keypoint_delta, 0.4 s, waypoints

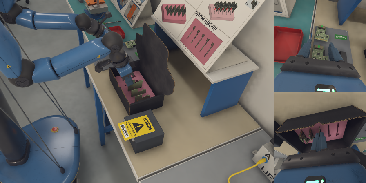R -4 714 737, 27 95 12, -41 0 91, 2. L -62 748 1075, 72 63 28, 36 0 -93, 58. Base. Camera 794, 3 72 69, 100 -4 0

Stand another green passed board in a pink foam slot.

R500509501499500502503500494 L505506497500500500500500500 B500500500
